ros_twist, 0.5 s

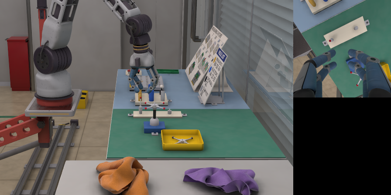R 685 -256 1015, 10 5 -99, 91 -41 7, 30, tips 19 -23 146, 18 23 146, -18 23 147, -18 -23 147. Camera 639 -2116 1534, 3 96 -29, 100 -3 1

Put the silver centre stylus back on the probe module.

twist: {linear: {x: -0.029, y: 0.069, z: -0.118}, angular: {x: -0.13, y: 0.13, z: 0.67}}
gripper: {position: 0.030}
thumb: {thumb_x: 0.000, thumb_y: 0.000, thumb_z: 0.000}
index: {index_x: 0.000, index_y: 0.000, index_z: 0.000}
middle: {middle_x: 0.000, middle_y: 0.000, middle_z: 0.000}
ring: {ring_x: 0.000, ring_y: 0.000, ring_z: 0.000}
